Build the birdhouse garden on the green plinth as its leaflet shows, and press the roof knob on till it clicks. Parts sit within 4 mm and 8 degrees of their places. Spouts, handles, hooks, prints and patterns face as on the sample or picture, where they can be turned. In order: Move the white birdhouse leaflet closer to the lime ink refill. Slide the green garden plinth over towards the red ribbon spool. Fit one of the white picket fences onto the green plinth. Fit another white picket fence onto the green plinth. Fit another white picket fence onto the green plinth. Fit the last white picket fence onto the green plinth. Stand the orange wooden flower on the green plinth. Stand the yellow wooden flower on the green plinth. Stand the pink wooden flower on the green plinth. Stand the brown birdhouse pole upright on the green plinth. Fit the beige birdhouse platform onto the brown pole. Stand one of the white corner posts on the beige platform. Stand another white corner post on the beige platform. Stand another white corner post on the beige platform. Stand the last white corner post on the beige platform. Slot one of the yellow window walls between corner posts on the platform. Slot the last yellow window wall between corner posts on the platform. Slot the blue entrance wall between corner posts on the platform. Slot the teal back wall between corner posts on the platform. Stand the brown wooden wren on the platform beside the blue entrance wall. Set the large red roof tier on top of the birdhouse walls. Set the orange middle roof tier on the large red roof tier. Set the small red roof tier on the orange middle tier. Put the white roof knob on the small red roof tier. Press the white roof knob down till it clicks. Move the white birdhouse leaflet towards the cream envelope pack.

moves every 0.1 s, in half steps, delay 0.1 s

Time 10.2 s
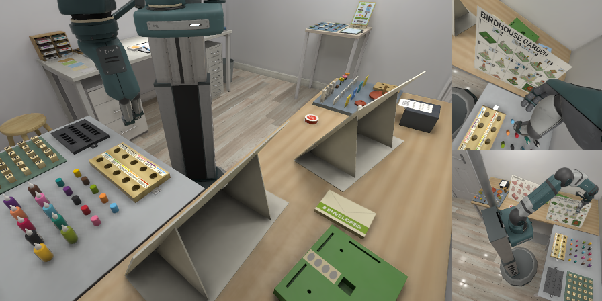C538 R442554358470582549540558429031t515524624i524570625m506570625e445451428

B500500446
B500500456
B500500467
R502498500 B500500479
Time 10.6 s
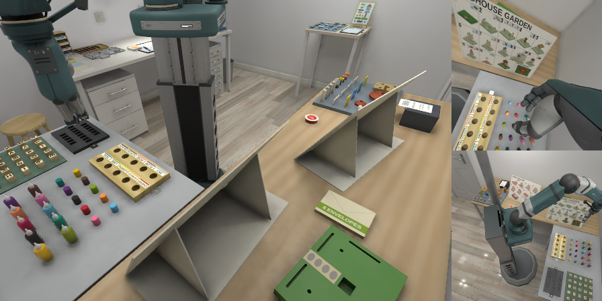C538 R421554360477582553530558424031t515524624i524570625m506570625e433451429

hold
R504500499 B504500505
B512500520
B521501535
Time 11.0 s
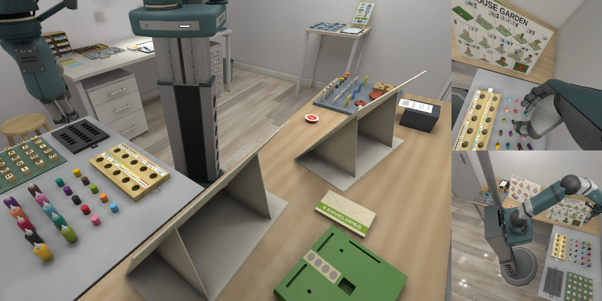C538 R422554358476582552530557424031t515524624i524570625m506570625e434451427

R503502495 B529501549
B535502559
B540502567
R502500501 B544503573
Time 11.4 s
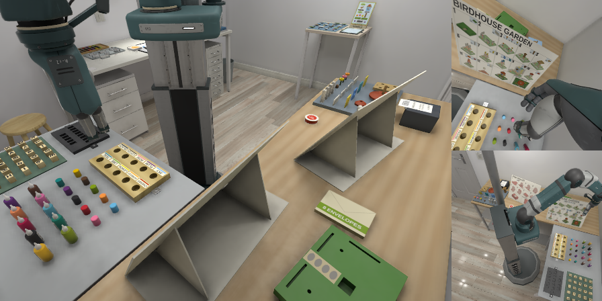C538 R447554342468582548543557430031t515524624i524570625m506570625e447451412

B545503574
B545503573
B542503568
B537502561
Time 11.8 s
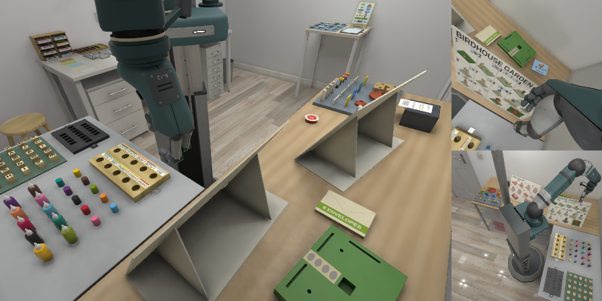C538 R482554327458582540557558441031t515524624i524570625m506570625e467451396

B530502550
B523501537
R496498502 B514501523
hold
